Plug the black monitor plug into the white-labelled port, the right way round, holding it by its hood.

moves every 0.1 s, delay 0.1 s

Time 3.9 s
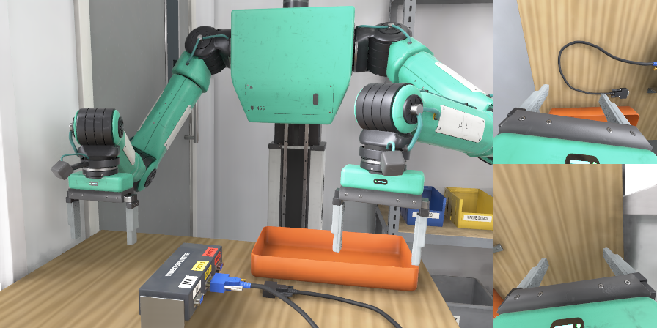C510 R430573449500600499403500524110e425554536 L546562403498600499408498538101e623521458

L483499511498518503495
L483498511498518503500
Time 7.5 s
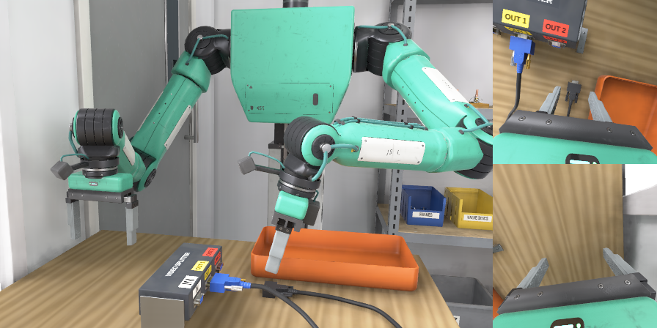C510 R430573449500600499403500524110e425554536 L510575425475597505517500599056e610527459

L501521501499501501497
L501516501
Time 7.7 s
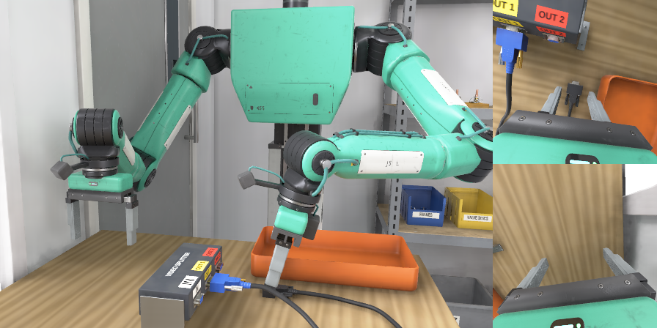C510 R430573449500600499403500524110e425554536 L510581425475597505517499599052e610529460

L501512501500500500500
L501506501
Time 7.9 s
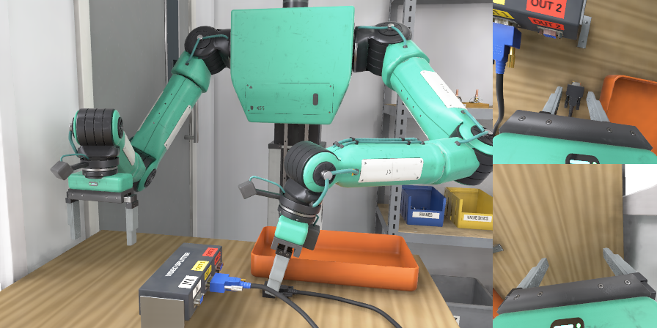C510 R430573449500600499403500524110e425554536 L511585425474596504518500598049e610530461

hold
hold
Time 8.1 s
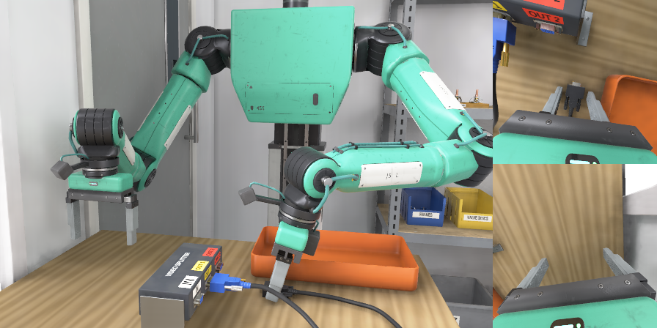C510 R430573449500600499403500524110e425554536 L511587425474597505518500598049e610531461

L500498501500500500460
L500499501500500500460
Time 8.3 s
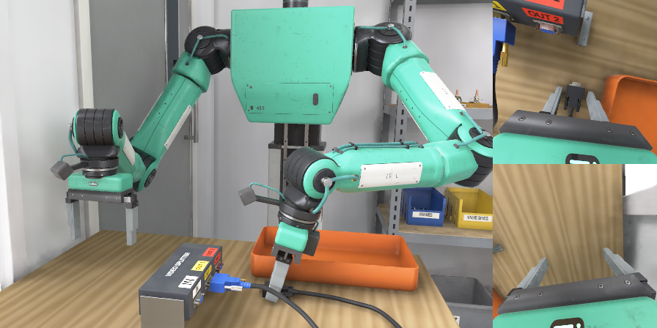C510 R430573449500600499403500524110e425554536 L511587425474597505518500598049e610531461

L500499501499500500461
hold
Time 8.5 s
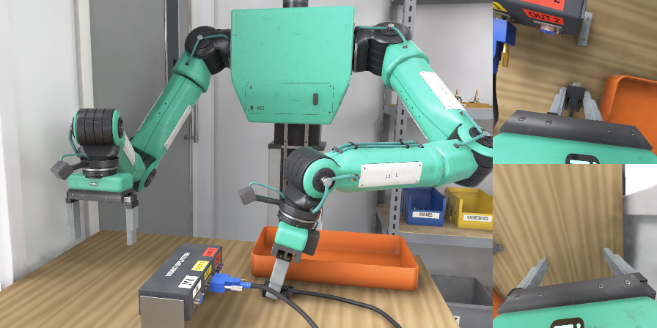C510 R430573449500600499403500524110e425554536 L511587425474597505518500598034e610531461

L501499501500500500500
hold
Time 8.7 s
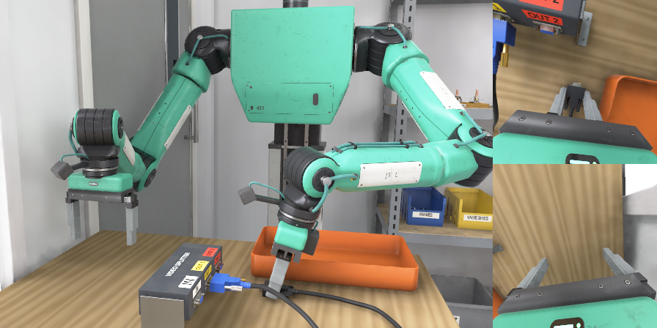C510 R430573449500600499403500524110e425554536 L511586425475597504518501598033e610531461

hold
hold
L499492499
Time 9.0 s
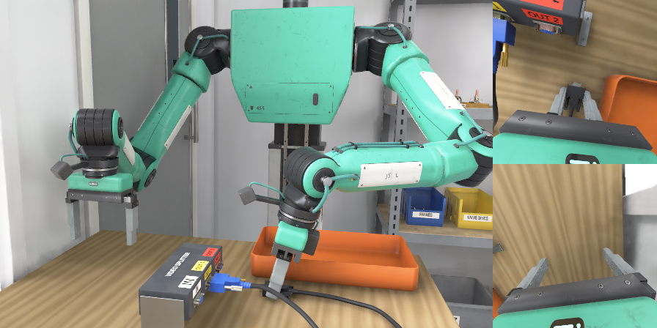C510 R430573449500600499403500524110e425554536 L511586425475597505518500598033e610531461

L498484497
L497474495
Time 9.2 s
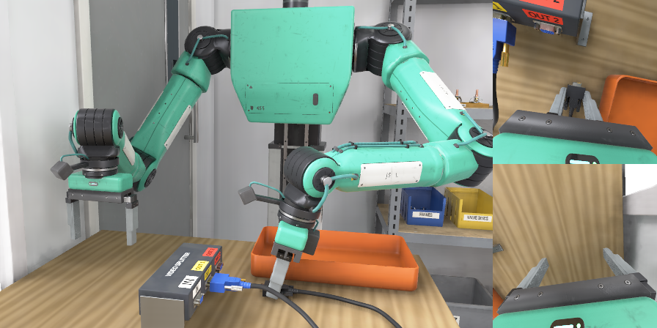C510 R430573449500600499403500524110e425554536 L511586425475597504518500598033e610531461

L496467493
L493461487
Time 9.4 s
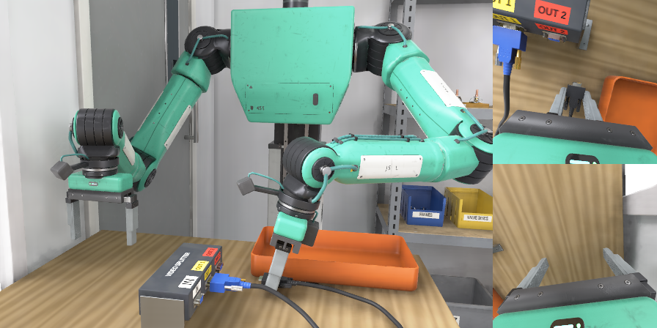C510 R430573449500600499403500524110e425554536 L510581424474597504518500598033e609529460

L490461479500501500500
L488471467
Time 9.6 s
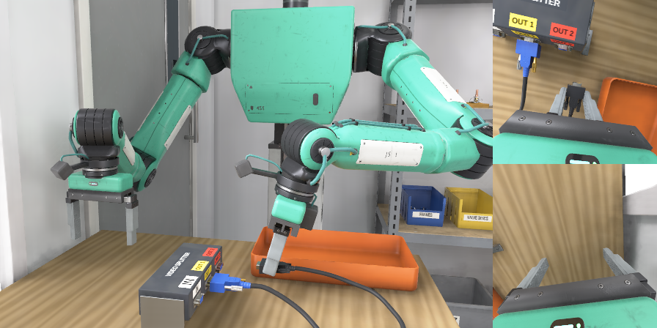C510 R430573449500600499403500524110e425554536 L508573421474597504518500598033e608525457

L487483459
L486492455
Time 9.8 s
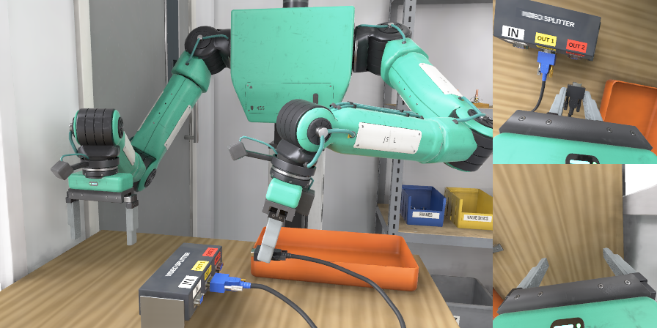C510 R430573449500600499403500524110e425554536 L506567416475597505519500598033e603521454

L486497454
L486501457
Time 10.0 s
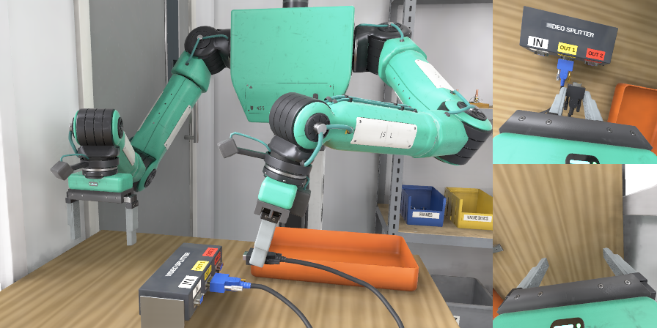C510 R430573449500600499403500524110e425554536 L502564404475597506519499598033e595518451

L487504462
L489511476
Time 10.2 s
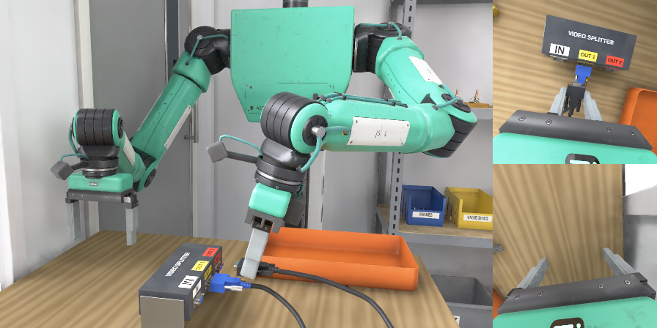C510 R430573449500600499403500524110e425554536 L499565395475597506519499598033e587514450

L491516489
L493517497
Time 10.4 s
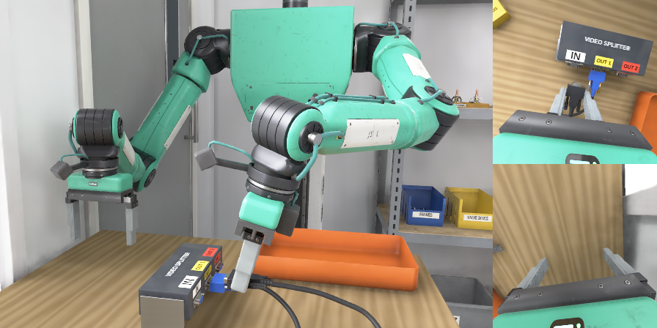C510 R430573449500600499403500524110e425554536 L496567389475597506519499598033e579512450

L495513499
L498507501
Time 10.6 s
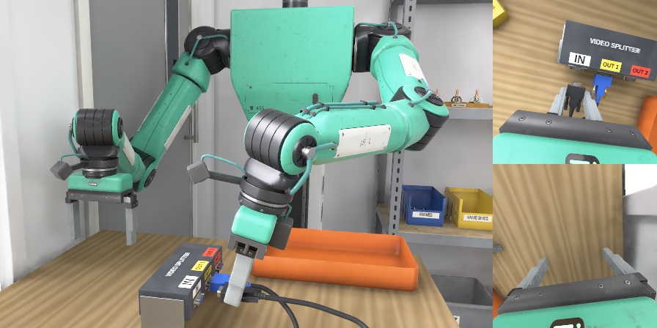C510 R430573449500600499403500524110e425554536 L495570388475597505518500598033e575512450

hold
hold
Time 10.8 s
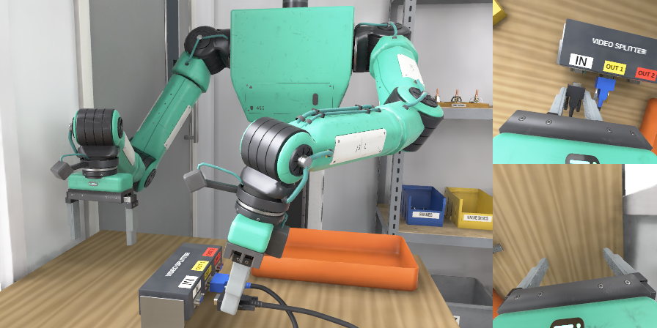C510 R430573449500600499403500524110e425554536 L493573387475597505518500598033e574512451

L502499501500501500500
hold
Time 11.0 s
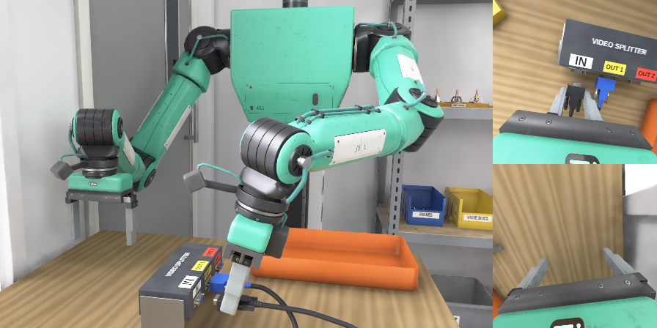C510 R430573449500600499403500524110e425554536 L493573388475597505518500598033e574513451

hold
hold
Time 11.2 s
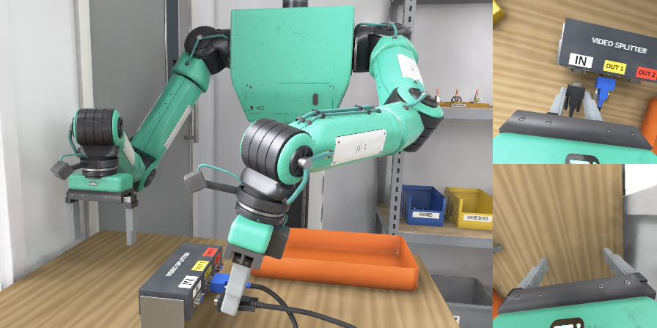C510 R430573449500600499403500524110e425554536 L494573387475597505519500598033e574512451

L497498501
L493498501
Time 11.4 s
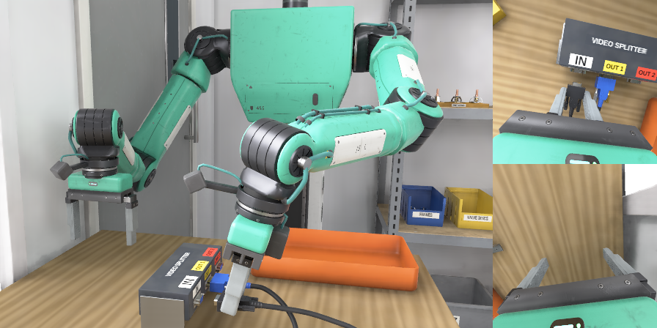C510 R430573449500600499403500524110e425554536 L493573387475597505519500598033e574512451

L491499501
L492499502
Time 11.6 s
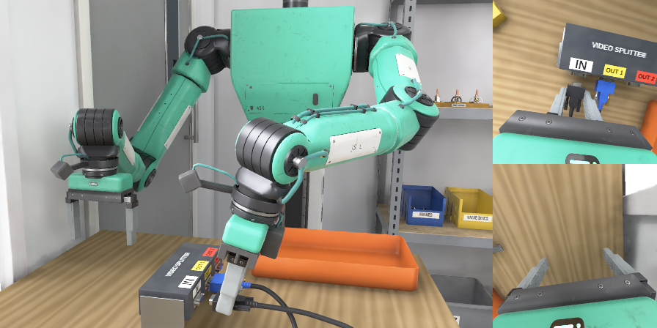C510 R430573449500600499403500524110e425554536 L491573387475597505519500598033e572512451

L494498502
L495498502500500501500
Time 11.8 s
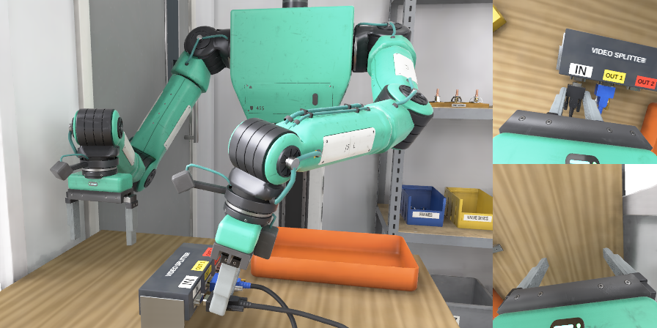C510 R430573449500600499403500524110e425554536 L490573388475597505519500598033e570511451

L495498502
L495498502
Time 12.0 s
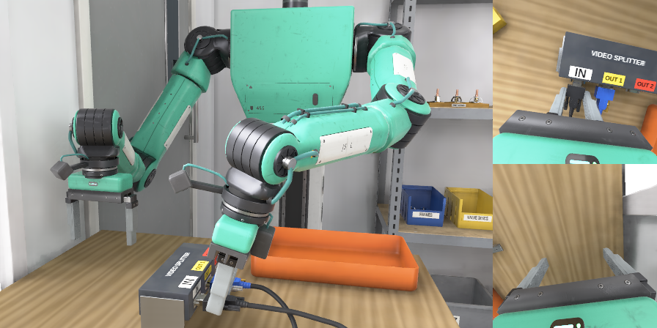C510 R430573449500600499403500524110e425554536 L489573388474597505519500598033e569511451

L493498503
L490498503
